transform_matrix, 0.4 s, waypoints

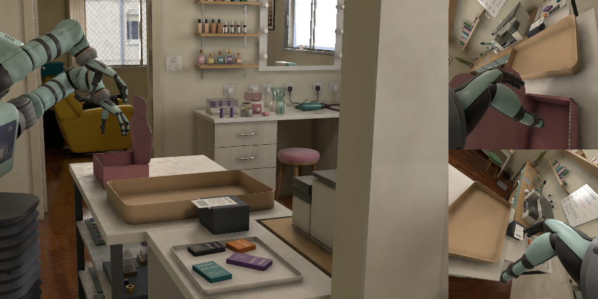R 490 -171 356, 0 0 -100, 100 0 0, 81, tips 13 -10 103, 18 89 104, 3 90 105. L 434 185 197, 1 0 -100, -93 37 -1, 75, tips 13 4 104, 18 -83 105, 4 -84 105. Base. Camera 856 -1921 567, -2 98 -20, 100 2 1
right matrix: 0.001 1.000 0.000 0.490 1.000 -0.001 -0.004 -0.171 -0.004 0.000 -1.000 0.356; gripper: 0.081; thumb: 0.013 -0.010 0.103; index: 0.018 0.089 0.104; middle: 0.003 0.090 0.105
left matrix: -0.372 -0.928 0.006 0.434 -0.928 0.372 -0.004 0.185 0.002 -0.007 -1.000 0.197; gripper: 0.075; thumb: 0.013 0.004 0.104; index: 0.018 -0.083 0.105; middle: 0.004 -0.084 0.105
base: 0.000 0.000 0.000

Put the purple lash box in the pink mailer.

right matrix: 0.000 1.000 0.001 0.490 1.000 0.000 -0.001 -0.172 -0.001 0.001 -1.000 0.357
left matrix: -0.372 -0.928 0.006 0.434 -0.928 0.372 -0.002 0.184 -0.001 -0.006 -1.000 0.198; thumb: 0.013 0.005 0.104; index: 0.018 -0.083 0.106; middle: 0.003 -0.083 0.105
base: 0.021 -0.068 0.022
